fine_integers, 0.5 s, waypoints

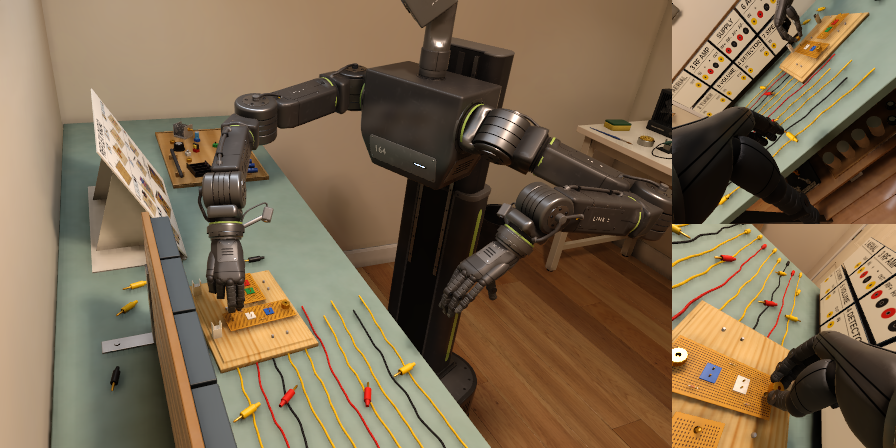R 646 51 61, -1 -1 -100, 58 82 -1, 8, tips 13 28 105, 20 48 105, 6 50 106, -9 36 47, -18 35 43. L 378 362 116, 0 0 -100, -91 42 0, 81, tips 13 10 103, 18 -89 104, 3 -90 105, -11 -90 102, -24 -88 86. Base. Camera 1133 705 679, -66 -58 -48, -69 72 8
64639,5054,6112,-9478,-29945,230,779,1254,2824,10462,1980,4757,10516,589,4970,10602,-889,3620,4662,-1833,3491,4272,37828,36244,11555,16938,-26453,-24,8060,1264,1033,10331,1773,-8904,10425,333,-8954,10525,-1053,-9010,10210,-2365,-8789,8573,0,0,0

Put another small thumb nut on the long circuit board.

64991,5681,5727,-9320,-30087,110,0,1304,3957,10075,1880,4369,10321,470,4131,10194,-908,3642,4631,-1796,3489,4273,37816,36190,11579,16932,-26455,-14,8060,1264,1033,10331,1773,-8904,10425,333,-8954,10525,-1053,-9010,10210,-2365,-8789,8573,12,13,1
